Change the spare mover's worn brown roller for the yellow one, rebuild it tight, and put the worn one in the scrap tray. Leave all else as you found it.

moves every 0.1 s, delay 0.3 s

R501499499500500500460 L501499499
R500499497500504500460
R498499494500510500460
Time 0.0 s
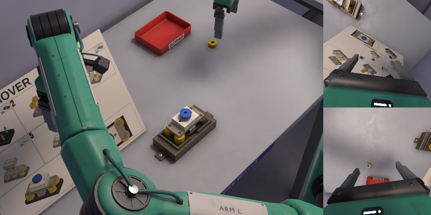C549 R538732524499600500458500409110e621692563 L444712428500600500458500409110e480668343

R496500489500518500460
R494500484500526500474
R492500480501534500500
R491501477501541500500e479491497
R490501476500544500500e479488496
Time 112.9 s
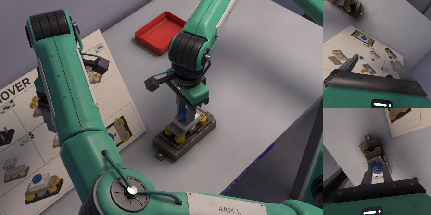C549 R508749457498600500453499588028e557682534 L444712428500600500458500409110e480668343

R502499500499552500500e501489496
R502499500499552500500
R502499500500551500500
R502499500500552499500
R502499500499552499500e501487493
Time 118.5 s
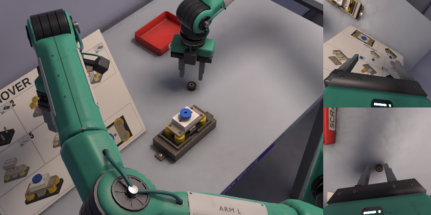C549 R514763503499600500597501476042e587679553 L444712428500600500458500409110e480668343

R501508499
hold
hold
R501499500500500500460
R501499500500500500460
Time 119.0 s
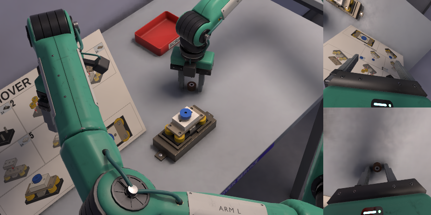C549 R514770499499600500597501476042e583681552 L444712428500600500458500409110e480668343

R501499500500500500460
R501499499500500500474
hold
hold
hold
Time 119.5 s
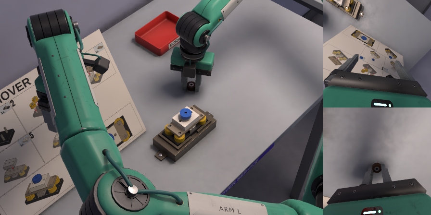C549 R514770499499600500597501476025e583681552 L444712428500600500458500409110e480668343

R500494500
R500487502
R498481510
R494479520e510493502
R489481533500499500500e510496503
R485483543e510500504
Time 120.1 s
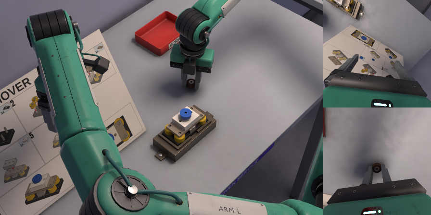C549 R514766500499600500597501476025e584680552 L444712428500600500458500409110e480668343

R484487547
R484490548
R484492549
R484493548
R485494546501499501500
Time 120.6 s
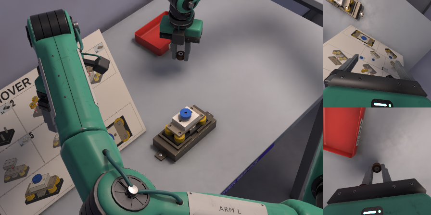C549 R506757521499600499597501477025e590679554 L444712428500600500458500409110e480668343

R486495542
R488497535
R491499526501500500500
R494502516
R497503509
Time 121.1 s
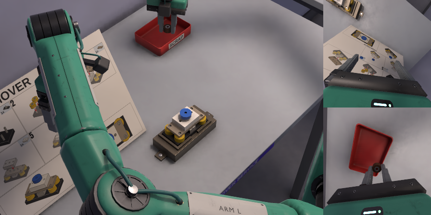C549 R498755547499600499597501478025e590683555 L444712428500600500458500409110e480668343

hold
hold
R501499499
hold
hold
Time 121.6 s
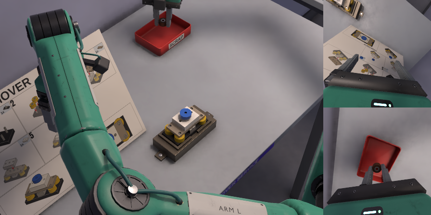C549 R495756553499600500597501478025e587685554 L444712428500600500458500409110e480668343

R500504499
R500510499e494502498
R501516499
R501520498
R501519499
R500514499
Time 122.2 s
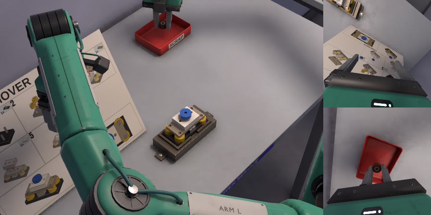C549 R495759553499600500597501478025e587685554 L444712428500600500458500409110e480668343

R500510499
R501506499
R501502499
R501500499500500500513
hold
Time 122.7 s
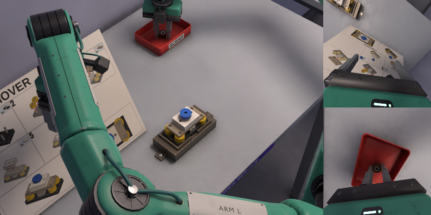C549 R495768553499600500597501478025e585689555 L444712428500600500458500409110e480668343

hold
hold
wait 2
R501493499
R501485499
R501474499
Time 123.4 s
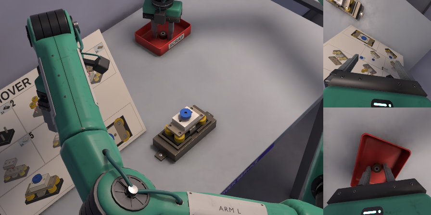C549 R495769553499600500597501478038e585689555 L444712428500600500458500409110e480668343

R502464499
R506455499
R512451499500500500540
R519454499500500500540e517480500
R523460499500500500540e520483501
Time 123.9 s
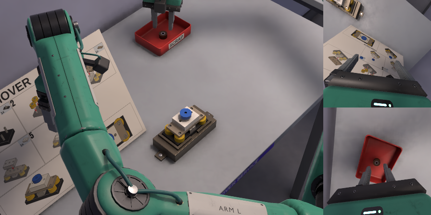C549 R495756553499600500597501478038e587685554 L444712428500600500458500409110e480668343

R522469499500500500522
R519477499
R514485499
R508491499
R504496498
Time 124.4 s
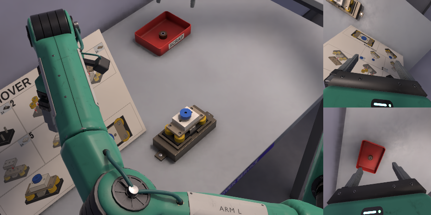C549 R506735553498600500597502478089e599676556 L444712428500600500458500409110e480668343

hold
hold
hold
hold
hold
